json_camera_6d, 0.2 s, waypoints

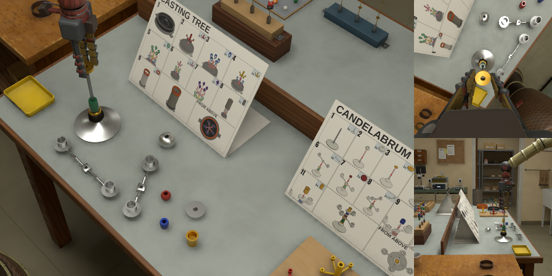R -315 -191 1591, -1 62 79, -22 76 -60, 38. Camera 1382, 1 -62 -78
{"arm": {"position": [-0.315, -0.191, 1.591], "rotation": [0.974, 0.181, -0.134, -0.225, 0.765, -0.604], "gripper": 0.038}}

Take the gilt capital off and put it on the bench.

{"arm": {"position": [-0.299, -0.208, 1.553], "rotation": [0.978, 0.173, -0.117, -0.208, 0.766, -0.609], "gripper": 0.025}}
